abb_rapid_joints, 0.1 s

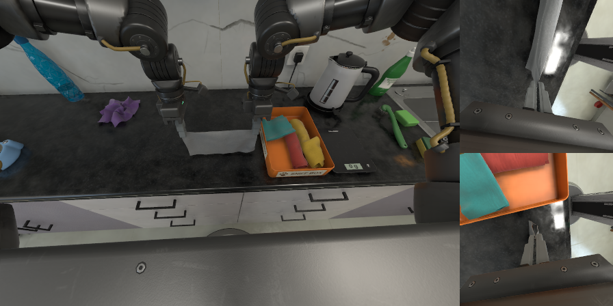R joints 116 14 -111 104 -71 31 -92, 466 -108 139, -16 0 -99, -99 -1 16, 2. L joints 117 17 -112 106 -71 30 87, 467 133 139, -16 0 -99, -99 -1 16, 2. Torso joints 688. Base. Head -3 56. Camera 121 -4 522, 56 -3 -83, -5 -100 0
T_ROB_R: MoveAbsJ [116.1,14.2,-110.6,104.1,-70.6,30.6,-91.6], vmax, fine, tool0;
T_ROB_R: g_MoveTo 2.3;
T_ROB_L: MoveAbsJ [116.7,17.4,-111.8,105.8,-70.9,30.3,87.3], vmax, fine, tool0;
T_ROB_L: g_MoveTo 2.3;
Set_torso [688.1];
Set_base [0.0,0.0,0.0];
Set_head [-3.1,56.1];

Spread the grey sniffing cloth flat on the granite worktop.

T_ROB_R: MoveAbsJ [116.2,15.2,-108.1,109.4,-70.8,32.1,-86.7], vmax, fine, tool0;
T_ROB_R: g_MoveTo 0.4;
T_ROB_L: MoveAbsJ [116.9,18.8,-109.4,111.2,-71.3,31.9,91.2], vmax, fine, tool0;
T_ROB_L: g_MoveTo 0.3;
